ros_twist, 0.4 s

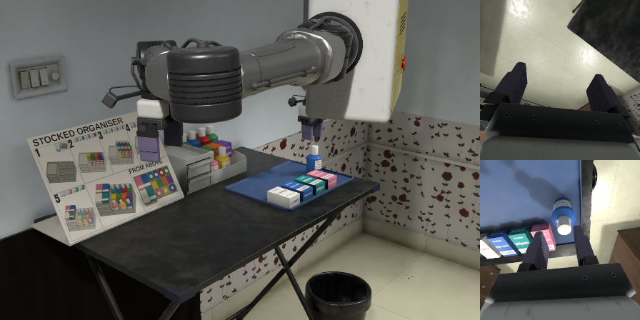R 212 -540 894, 0 0 -100, -39 -92 1, 41. L 330 342 1109, 0 0 -100, 0 -100 0, 94. Base. Camera -176 1343 1467, 31 -89 -33, -95 -32 -1

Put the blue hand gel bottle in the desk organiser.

right_twist: {linear: {x: -0.023, y: -0.007, z: 0.000}, angular: {x: 0.00, y: 0.00, z: 0.00}}
right_gripper: {position: 0.041}
left_twist: {linear: {x: 0.000, y: 0.000, z: 0.000}, angular: {x: 0.00, y: 0.00, z: 0.00}}
left_gripper: {position: 0.094}
cmd_vel: {linear: {x: 0.000, y: 0.000}, angular: {z: 0.000}}
